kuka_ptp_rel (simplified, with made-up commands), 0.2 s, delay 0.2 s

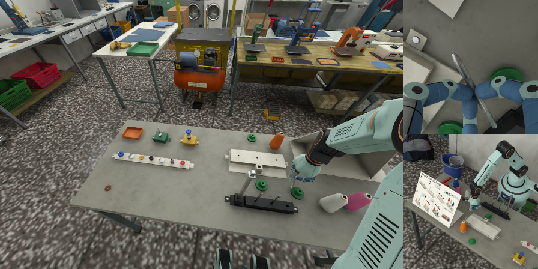R joints 19 26 112 7 34 151, 408 -147 848, 0 1 -100, -100 -8 0, 3, tips 0 -7 133, 12 8 133, -7 3 133. Torso joints 239. Base. Camera 52 222 1483, 65 10 -76, 15 -99 0

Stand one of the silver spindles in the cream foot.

PTP_REL {A1 0.82, A2 -2.78, A3 0.94, A4 5.72, A5 6.84, A6 -8.71}
GRIP(0.0)
